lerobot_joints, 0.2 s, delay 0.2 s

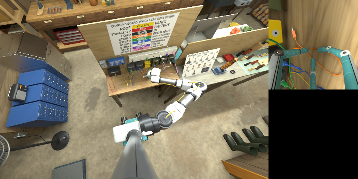R joints 82 71 -105 123 54 -55 -94, 571 -311 49, 42 9 -91, -85 40 -35, 30, tips 0 -21 199, 18 11 200, -19 10 200. Torso joints 429. Base. Camera 37 -25 1049, 37 -8 -93, -24 -97 -1
{"j1.pos": 81.9, "j2.pos": 71.1, "j3.pos": -104.8, "j4.pos": 122.8, "j5.pos": 53.9, "j6.pos": -55.5, "j7.pos": -93.7, "grip.pos": 17, "thumb_x.pos": 0.0, "thumb_y.pos": -21.4, "thumb_z.pos": 199.3, "index_x.pos": 18.5, "index_y.pos": 11.0, "index_z.pos": 199.7, "middle_x.pos": -18.8, "middle_y.pos": 10.3, "middle_z.pos": 200.0, "t1.pos": 429.2, "forward.pos": 0.0, "left.pos": 0.0, "turn_left.pos": 0.0}

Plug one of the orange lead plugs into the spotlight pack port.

{"j1.pos": 86.4, "j2.pos": 59.4, "j3.pos": -102.2, "j4.pos": 109.7, "j5.pos": 78.8, "j6.pos": -72.2, "j7.pos": -55.1, "grip.pos": 17, "thumb_x.pos": 0.0, "thumb_y.pos": -21.5, "thumb_z.pos": 199.3, "index_x.pos": 18.5, "index_y.pos": 10.6, "index_z.pos": 199.6, "middle_x.pos": -18.5, "middle_y.pos": 10.3, "middle_z.pos": 199.9, "t1.pos": 425.8, "forward.pos": 0.0, "left.pos": 0.0, "turn_left.pos": 0.0}
